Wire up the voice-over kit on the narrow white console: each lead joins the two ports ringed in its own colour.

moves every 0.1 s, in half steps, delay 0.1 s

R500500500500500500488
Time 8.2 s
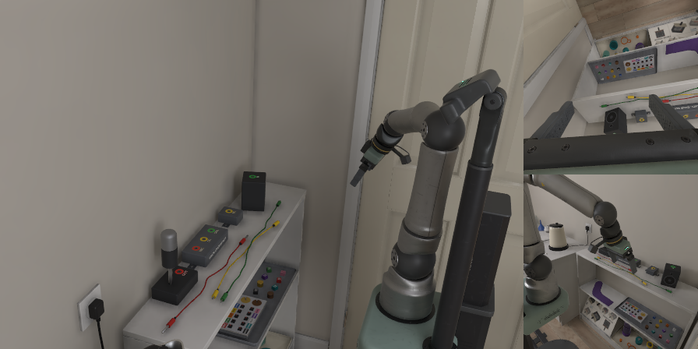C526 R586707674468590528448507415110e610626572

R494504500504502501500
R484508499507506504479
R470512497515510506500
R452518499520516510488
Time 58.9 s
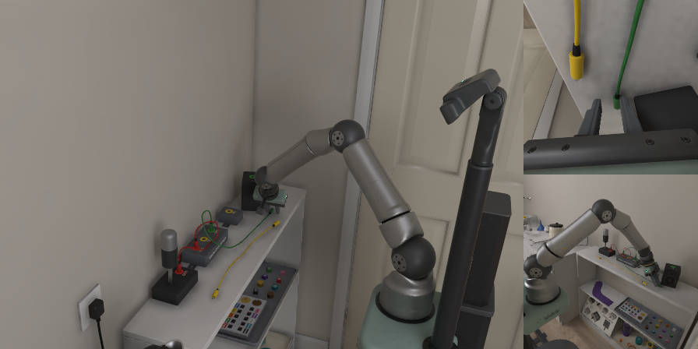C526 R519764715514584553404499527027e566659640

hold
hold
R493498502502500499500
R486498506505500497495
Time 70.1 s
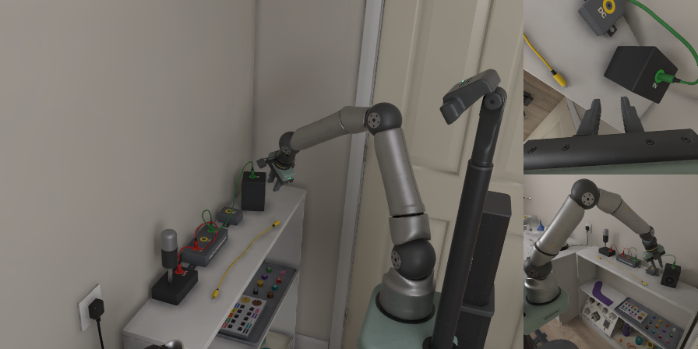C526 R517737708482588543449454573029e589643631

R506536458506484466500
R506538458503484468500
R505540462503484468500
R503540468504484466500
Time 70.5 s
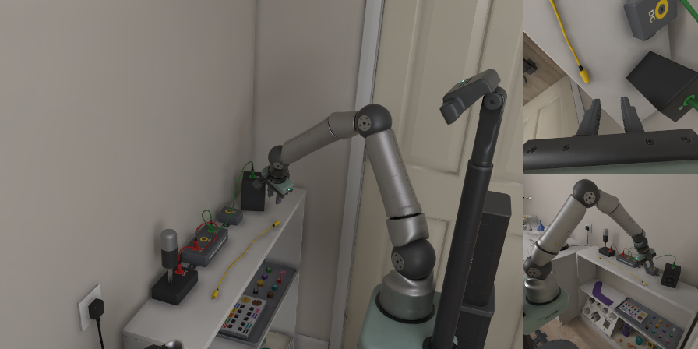C526 R519745699499589546430467563029e581643628

R503538476501484467500
R503534482499484466500
R505530491499484468500
R503526497498486470500e474528519
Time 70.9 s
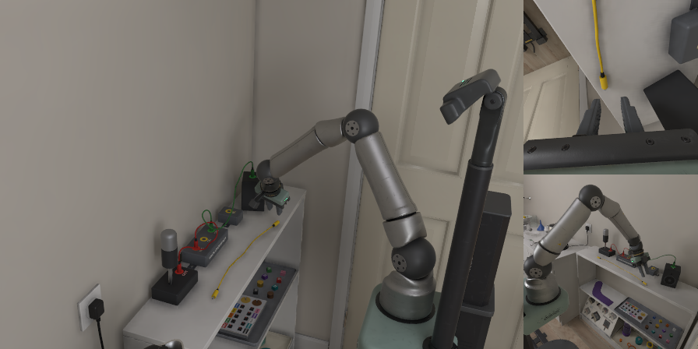C526 R520753694516586548416486553029e573647628

R504520499498490477500
R502512501498494485500
R500506500498496491500
hold
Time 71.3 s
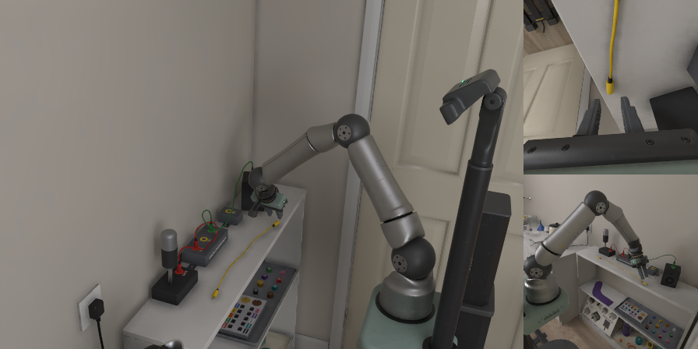C526 R520757694526584548412500547029e568652632

hold
hold
R501504504499500502494
R502510507
R504518507501502502500
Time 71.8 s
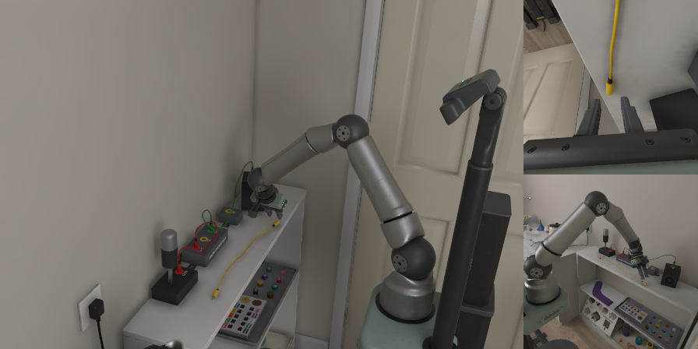C526 R520758694526584548412501547029e567652632

R504522507
R503524505
R501524502
R498520499
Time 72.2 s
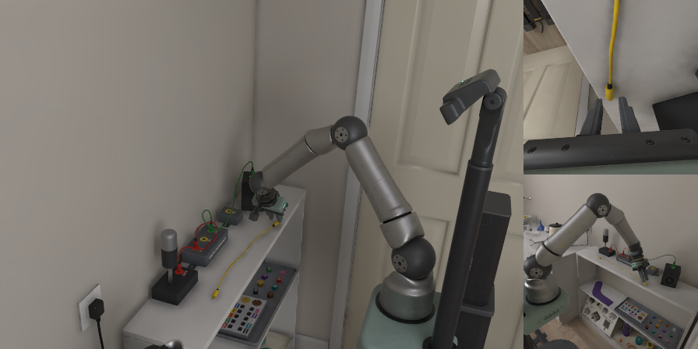C526 R521762696526584548412499548023e566654634

R500516500
R500510500
R500506500
hold
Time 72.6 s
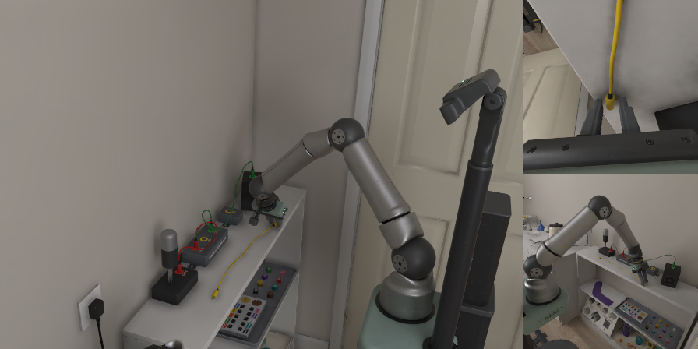C526 R521766696525584548412499548023e565656635

hold
R502500501500500500477
hold
R500500500
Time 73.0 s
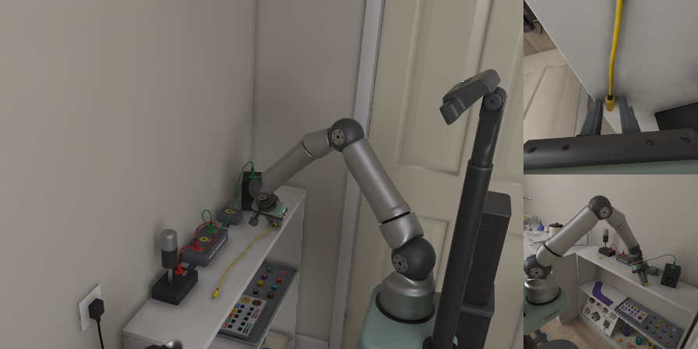C526 R521766696525584548412499548013e565656635

hold
hold
R500496500501502504500
R500490500502506513500
R500484500504510522500
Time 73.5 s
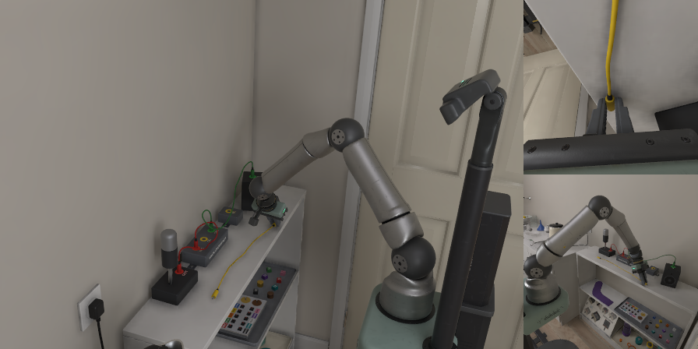C526 R521766696525584548412498548012e565656635

R496480499505514526500
R492474500504516530500
R489472501503516532500
R487470502501516534500
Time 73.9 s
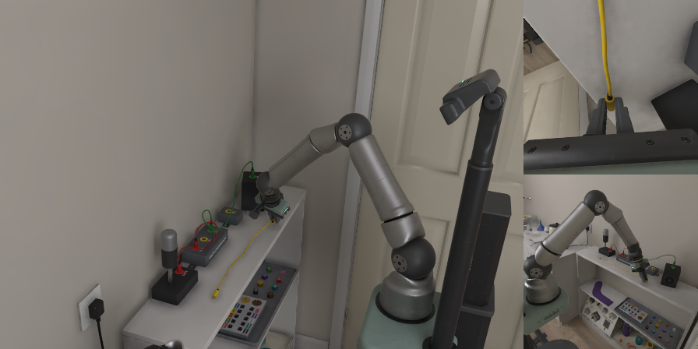C526 R520761696513586549420480556012e570650631

R480468503501516534500
R477468502501516534500
R474468503499516533500
R472468504497516532500
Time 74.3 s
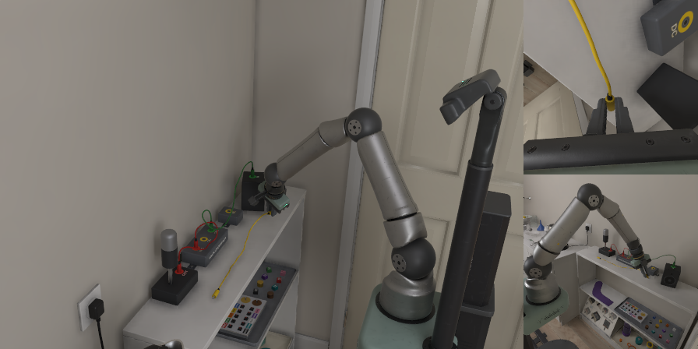C526 R516754696496587549435460565012e575645628

R470468504497516532500
R469470506495516532500
R469472506493516533500
R467474505493516533500
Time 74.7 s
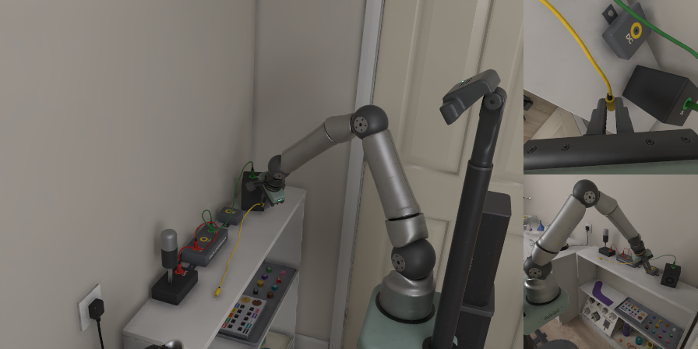C526 R509747697481586548456449574012e579643626

R465476505493516533500
R463482506491514533500
R462486508489514532500
R464492508487514532500
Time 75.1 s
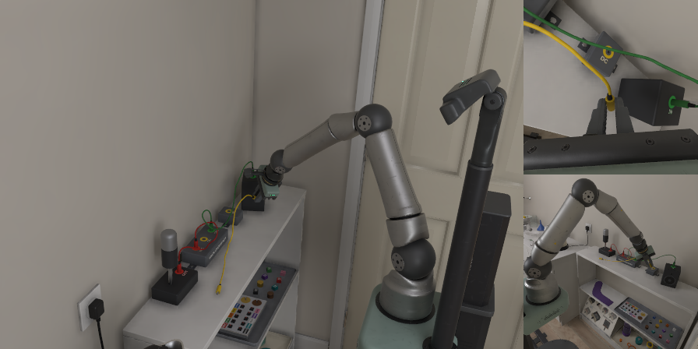C526 R502742698465582546479446581012e581642627

R463496506487514532500
R465504507487514532500
R467510507485514531500
R469516506483512530500
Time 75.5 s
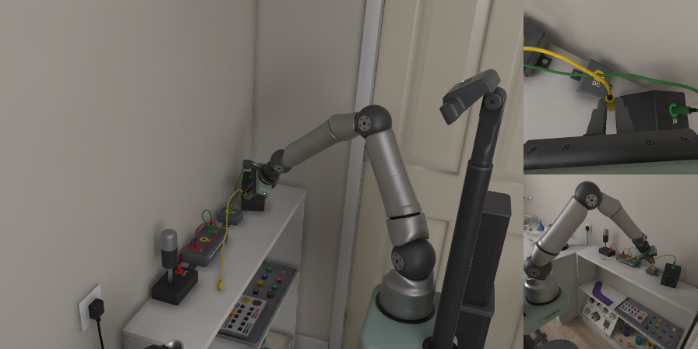C526 R493741700451576542501452588012e582645631

R472518504483512530500
R474520505483512530500
R474522505481510530500
R476522505479510529500
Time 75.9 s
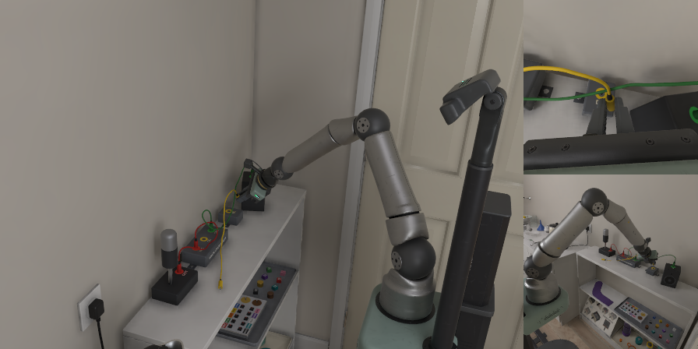C526 R487745701438569538519467592012e583650639

R476518505479508529500
R476514504480508527500
R480510505480506526500
R485506502484504520500
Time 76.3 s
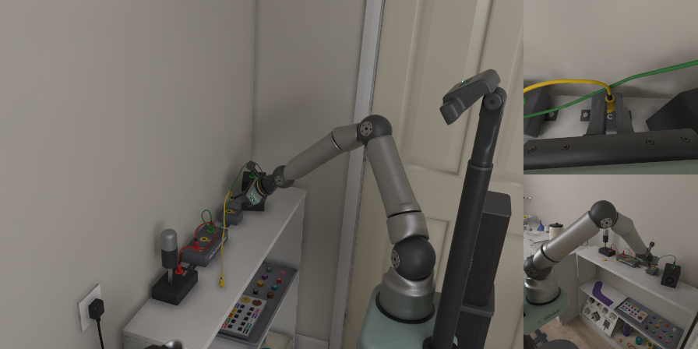C526 R481750702426560532531488594012e588659650

R491504504490504514500
R494502500494502507500
hold
hold
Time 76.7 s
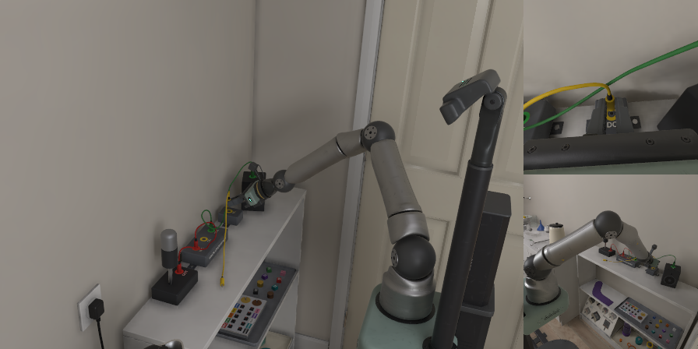C526 R479751703421554529535500594012e593666656

hold
hold
R501502498e493494496
R501506496
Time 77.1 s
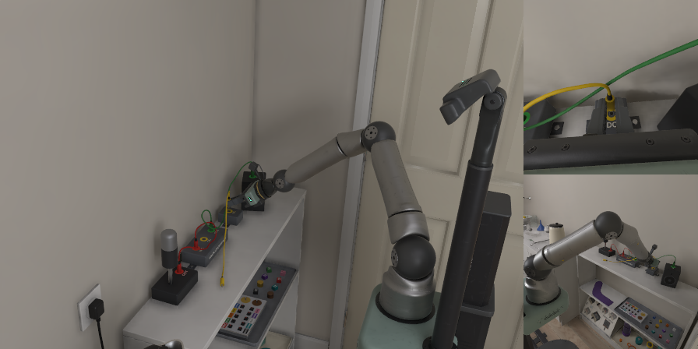C526 R479751703421554529535500594012e593666657

R501508496499500502500
R502508501
R500510500
R500512500
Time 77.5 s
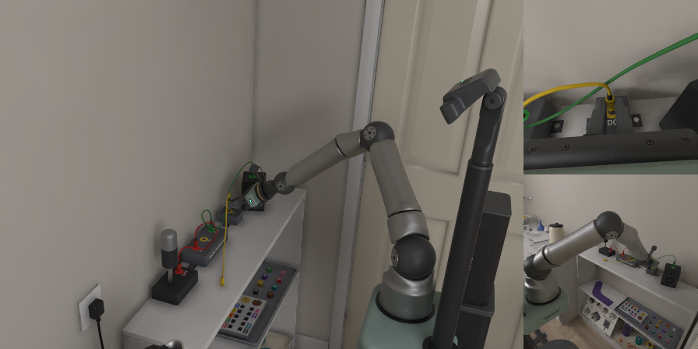C526 R479752702421553529535501594012e592666657

R500512500
R500512500
R500514500
R500516500
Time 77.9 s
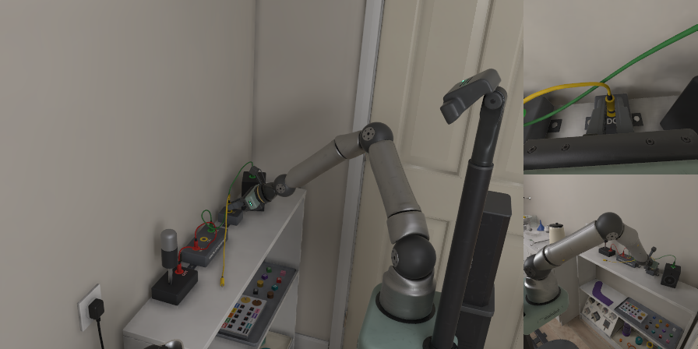C526 R479754702420553529535501594012e591667657

R500520500
R500524500
R500526500499500496500
R500524500
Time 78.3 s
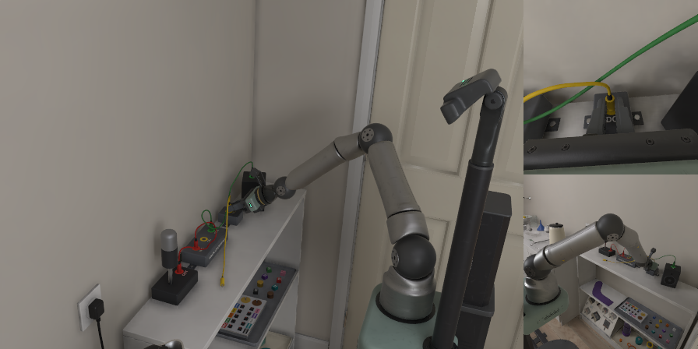C526 R479756702420552529535500594012e591668658

R501528498
R501534498
R501536498
R498502501500500500500
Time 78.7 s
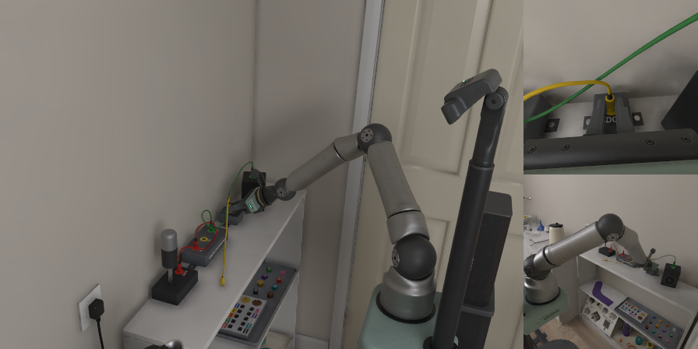C526 R479756702419550530535500594012e590668658

R498502501499500498500
hold
hold
hold
